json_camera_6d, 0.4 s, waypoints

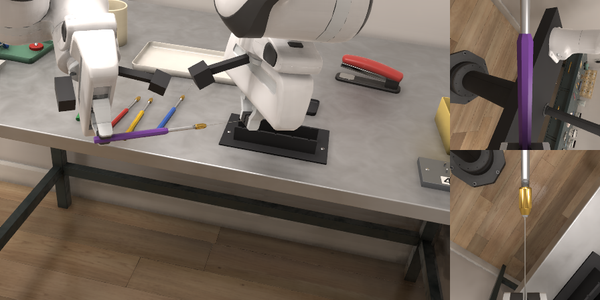R 38 -47 769, -22 84 50, -37 -54 75, 3. L -163 -24 699, 25 92 -29, 28 -36 -89, 8. Camera 516, 8 -83 -56
{"right": {"position": [0.038, -0.047, 0.769], "rotation": [-0.905, 0.019, -0.426, -0.366, -0.544, 0.755], "gripper": 0.003}, "left": {"position": [-0.163, -0.024, 0.699], "rotation": [0.926, -0.143, 0.350, 0.281, -0.360, -0.890], "gripper": 0.008}}

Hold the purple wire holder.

{"right": {"position": [0.032, -0.047, 0.767], "rotation": [-0.900, 0.020, -0.435, -0.373, -0.547, 0.749], "gripper": 0.006}, "left": {"position": [-0.163, -0.024, 0.699], "rotation": [0.926, -0.144, 0.350, 0.281, -0.360, -0.890], "gripper": 0.000}}
